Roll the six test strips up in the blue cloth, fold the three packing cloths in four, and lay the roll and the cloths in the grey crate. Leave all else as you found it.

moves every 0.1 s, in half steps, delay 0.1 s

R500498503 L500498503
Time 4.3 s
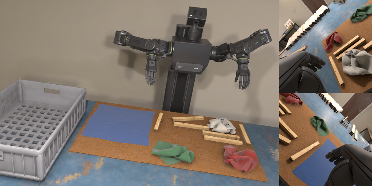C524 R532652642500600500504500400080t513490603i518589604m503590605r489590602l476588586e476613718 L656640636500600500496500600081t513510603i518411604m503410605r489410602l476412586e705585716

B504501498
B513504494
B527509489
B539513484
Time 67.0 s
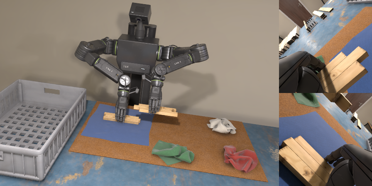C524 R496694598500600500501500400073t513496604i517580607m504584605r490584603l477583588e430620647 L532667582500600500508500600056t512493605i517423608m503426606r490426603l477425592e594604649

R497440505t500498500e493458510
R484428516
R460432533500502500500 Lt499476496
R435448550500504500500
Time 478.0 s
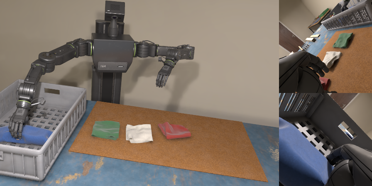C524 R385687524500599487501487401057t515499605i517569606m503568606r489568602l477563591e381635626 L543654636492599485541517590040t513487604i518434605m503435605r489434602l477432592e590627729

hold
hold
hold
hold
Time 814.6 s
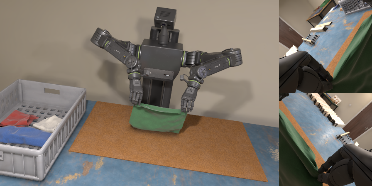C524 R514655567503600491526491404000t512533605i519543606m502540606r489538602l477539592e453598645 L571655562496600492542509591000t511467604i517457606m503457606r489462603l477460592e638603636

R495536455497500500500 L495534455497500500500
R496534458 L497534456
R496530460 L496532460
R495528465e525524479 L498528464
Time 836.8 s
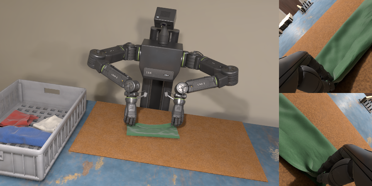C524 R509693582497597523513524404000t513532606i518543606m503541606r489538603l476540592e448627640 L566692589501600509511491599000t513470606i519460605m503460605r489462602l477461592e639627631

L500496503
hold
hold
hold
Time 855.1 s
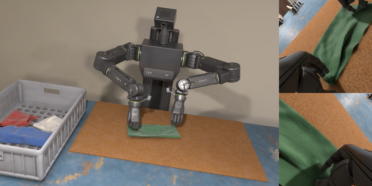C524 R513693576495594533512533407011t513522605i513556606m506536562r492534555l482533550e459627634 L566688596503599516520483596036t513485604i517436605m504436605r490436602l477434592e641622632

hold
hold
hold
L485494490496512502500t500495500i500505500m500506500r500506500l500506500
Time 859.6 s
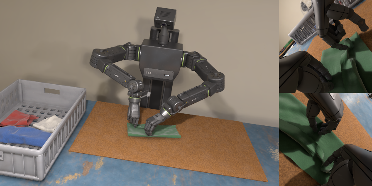C524 R513692586495594533512533407029t513511605i513568606m506536562r492534555l482533550e453625638 L532695568484598492587518545004t513469604i517453606m503452605r489452603l477450592e619635621

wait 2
Ri500499499 Lt500502501
R500498503
R500498507
R499498512i500501500
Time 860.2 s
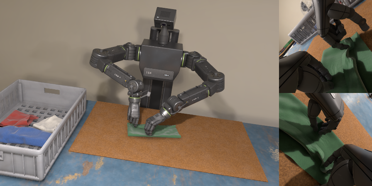C524 R513692586495594533512533407028t513511605i513566605m506536562r492534555l482533550e452625638 L533695568484598492587518545004t513469605i517453606m503452605r489452603l477450592e619635621

R498500516
R497500518
R499500519
R499500519
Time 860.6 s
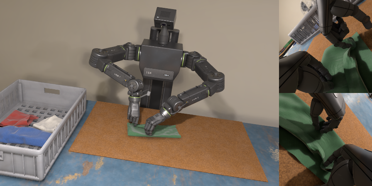C524 R512692588495594533512533407029t513511605i513567605m506536562r492534555l482533550e451625638 L532695568484598492587518545004t513469605i517453606m503452605r489452603l477450592e619635621

R499500519
R499500519i500500501 Lt500503500
R499498519
R499498519
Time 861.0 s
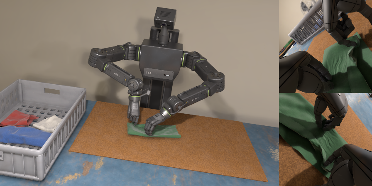C524 R512692591495594533512533406029t513511605i513569605m506536562r492534555l482533550e450625639 L532695568484598492587518545004t513469605i517453606m503452605r489452603l477450592e619635621

R499500519i500497500e495494504
R499500519 Lr500500499
R500500517i500497500
R500500517
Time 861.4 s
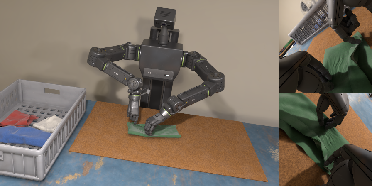C524 R512692594495594533512533406029t513511605i512569606m506536562r492534555l482533550e448624640 L532695568484598492587518545004t513469604i517453606m503452605r490452602l477450592e619635621

Ri500498500
R500500507
Lt500502501
Ri500501500 Lr500500501
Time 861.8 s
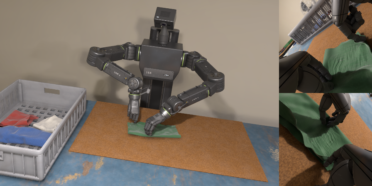C524 R512692596495594533512533407028t513511605i512566606m506536562r492534555l482533550e448624641 L532695568484598492587518545004t513469604i517453606m503452605r490452602l477450592e619635621

hold
hold
hold
hold
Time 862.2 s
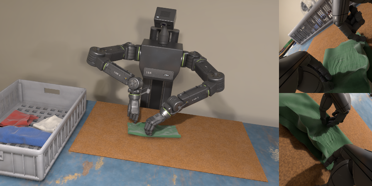C524 R512693596495594533512533407028t513511605i512567606m506536562r492534555l482533550e448624641 L532695568484598492587518545004t513469604i517453606m503452605r490452602l477450592e619635621

Ri500501500
hold
Ri500502499
L500500503
L497494508502500494500
Ri500500501 L496486512504498491500
L495484521505498489500
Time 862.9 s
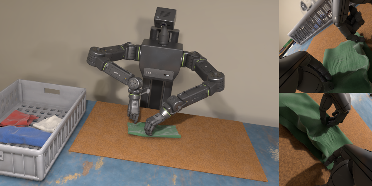C524 R512693596495594533512533407029t513511605i512568605m506536562r492534555l482533550e448624641 L532694568486599493588516545004t512470605i517453606m503452605r490452602l477450592e619635621

L496486527t501500500
L496492534503500495500t500499500
L496496534
Ri500500499 L496496534
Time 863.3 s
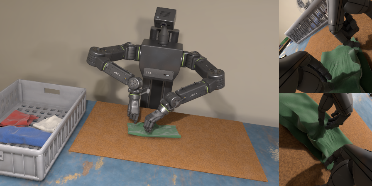C524 R512692596495594533512533407029t513511605i512568606m506536562r492534555l482533550e448624641 L532693573490599495588511547005t513470605i517453606m503452605r490452603l477450592e618631621

L496498534e508488503
L497500535e508488503
L499500536e508488503
L499500536e508490503
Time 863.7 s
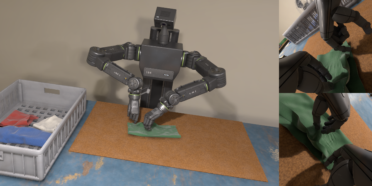C524 R512693596495594533512533407029t513511605i512568605m506536562r492534555l482533550e448624641 L531693578491599495588510547005t513470605i517453606m503452605r490452603l477450592e620628621

L500502534
L500504534
L503504534
L510504531
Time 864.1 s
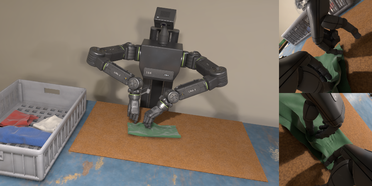C524 R512693596495594533512533407029t513511605i512568605m506536562r492534555l482533550e448624641 L531693584491599495588511547005t513470605i517453606m503452605r490452603l477450592e621627622

L518504527
L525502520
L530502514
L531500508
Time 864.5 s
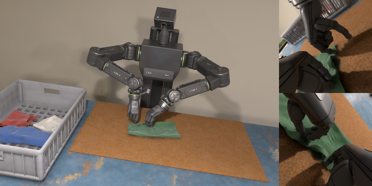C524 R512693596495594533512533407029t513511605i512568605m506536562r492534555l482533550e448624641 L534694588491599495588511547005t513470605i517453606m503452605r490452603l477450592e625628623

L531500505
L528500505
L524500505
hold
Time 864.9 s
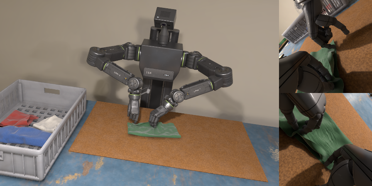C524 R512693596495594533512533407029t513511605i512568605m506536562r492534555l482533550e448624641 L539694588491599495588511547005t513470605i517453606m503452605r490452603l477450592e629628625

hold
hold
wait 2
Ri500500501 L500496503
L503488502
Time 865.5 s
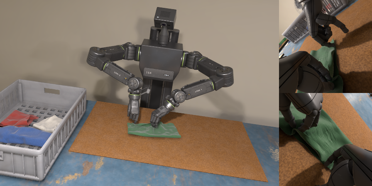C524 R512693596495594533512533407029t513511605i512568605m506536562r492534555l482533550e448624641 L540694588491599495588510546005t513470605i517453606m503452605r490452603l477450592e631627626

L506474502
L512456501e510472507
L520442502498498499500e520460514
L542440503500494500500
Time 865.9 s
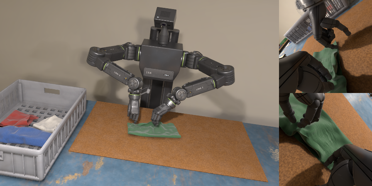C524 R512692596495594533512533407028t513511605i512567606m506536562r492534555l482533550e448624641 L542689588491599495588510547005t513470605i517453606m503452605r490452603l477450592e632625627

L564446503500490500500
Ri500500499 L580456501500486500500
L588462501500484500500
L589466502500484500500
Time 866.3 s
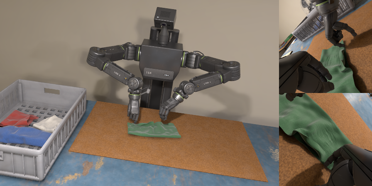C524 R512693596495594533512533407028t513511605i513567605m506536562r492534555l482533550e448624641 L553680588491599494585511552005t513470605i517453606m503452605r490452603l477450592e640620632

L589468502500484500500
L591468503500484500500e557494558
L589466502501482498500e553492560
L588468501501484498500e549494559
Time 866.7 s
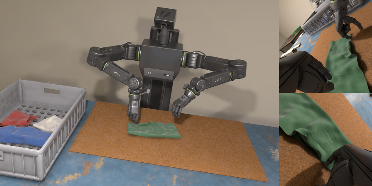C524 R512693596495594533512533407028t513511605i513567605m506536562r492534555l482533550e448624641 L568675588491599493579511560005t513470605i517453606m503452605r490452603l477450592e652619642

L582470502501484498500
L575472502500486500500
L565476502500488500500
L553480501500490500500
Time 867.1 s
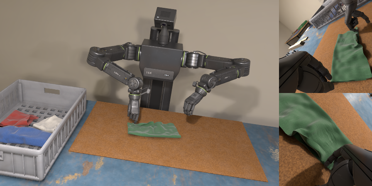C524 R512693596495594533512533407028t513511605i513567605m506536562r492534555l482533550e448624641 L582670588492599493573511567005t513470605i517453606m503452605r490452603l477450592e660619652

L543482501501492498500
L533486501501494498500
L523488502
L513494502500498500500
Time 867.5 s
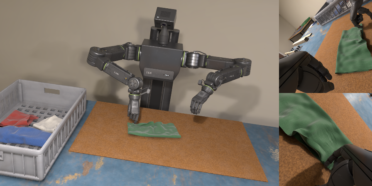C524 R512693596495594533512533407028t513511605i513567605m506536562r492534555l482533550e448624641 L590667588492599493570511571005t513470605i517453606m503452605r490452603l477450592e664621658

hold
hold
hold
R500488500
R501478498
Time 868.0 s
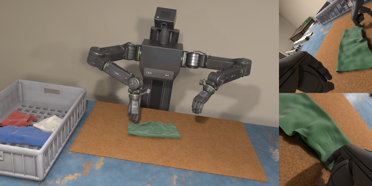C524 R512693596495594533512533407028t513511605i513567605m506536562r492534555l482533550e448624641 L591666588492599493570511571005t513470605i517453606m503452605r490452603l477450592e664621659

R503470495
R506468492
R514474488
R523482485
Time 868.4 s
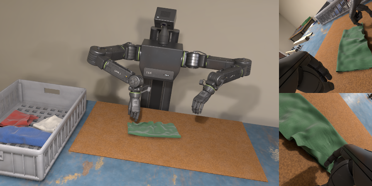C524 R513689595495594533512533407028t513511605i513567605m506536562r492534555l482533550e448622641 L591667588492599493570511571005t513470605i517453606m503452605r490452603l477450592e664621659

R529492484
R532496483
R532498483
R532498483
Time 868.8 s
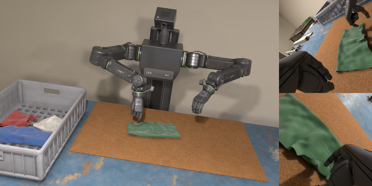C524 R517686592495594533512534407028t513511605i513567605m506536562r492534555l482533550e452622638 L591667588492599493570511571005t513470605i517453606m503452605r490452603l477450592e664621659

R530498482e534496483
R532500483
R530500482
R530504485
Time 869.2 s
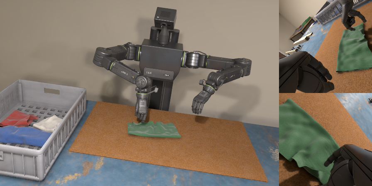C524 R523686588495594533512534407028t513511605i513567605m506536562r492534555l482533550e458622635 L591667588492599493570511571005t513470605i517453606m503452605r490452603l477450592e664621659

R524512490
R517522500
R506526512
R501524523
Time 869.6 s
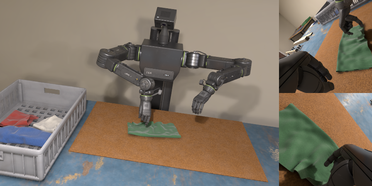C524 R527688586495594533512534407028t513511605i513567605m506536562r492534555l482533550e463623633 L591667588492599493570511571005t513470605i517453606m503452605r490452603l477450592e664621659

R497514532
R496506537
R497502539
R497500539
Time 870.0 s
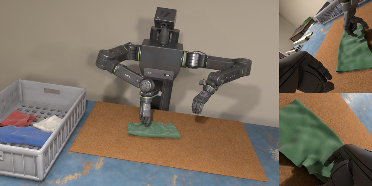C524 R528692590495594533512533407028t513511605i513567605m506536562r492534555l482533550e461624633 L591667588492599493570511571005t513470605i517453606m503452605r490452603l477450592e664621659

R497500539
R495500538
R497500535e492494504
R498500528e492492504
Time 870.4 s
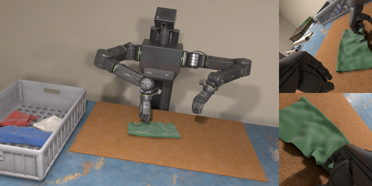C524 R527692597495594533512533406028t513511605i513567605m506536562r492534555l482533550e459624635 L591667588492599493570511571005t513470605i517453606m503452605r490452603l477450592e664621659

hold
hold
hold
hold
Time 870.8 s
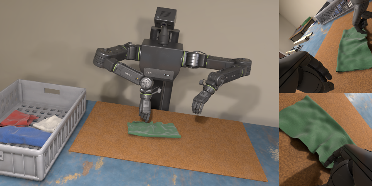C524 R527692600495594533512533407028t513511605i513567605m506536562r492534555l482533550e458623635 L591667588492599493570511571005t513470605i517453606m503452605r490452603l477450592e664621659

R500488503498496499500
R502478501494490498500
R505464496490480497500
R506460492488472496500
R506464487489466495500
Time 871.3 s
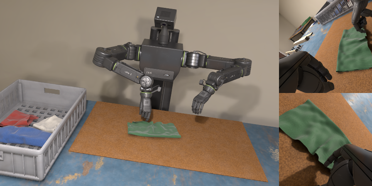C524 R528689600494595530517531406028t513511605i513567605m506536562r492534555l482533550e457622636 L591667588492599493570511571005t513470605i517453606m503452605r490452603l477450592e664621659

R506474487490462493500
R508482486491460491500
R508490486493460493500
R509494484493460493500
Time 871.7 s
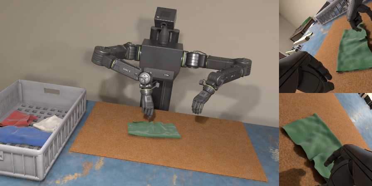C524 R529684597492597523538524411028t513511605i513567605m506536562r492534555l482533550e455621637 L591667588492599493570511571005t513470605i517453606m503452605r490452603l477450592e664621659

R509496484495460494500
R509496484495460494500e501510498
R508498486496460492500e501510498
R508498486496460492500
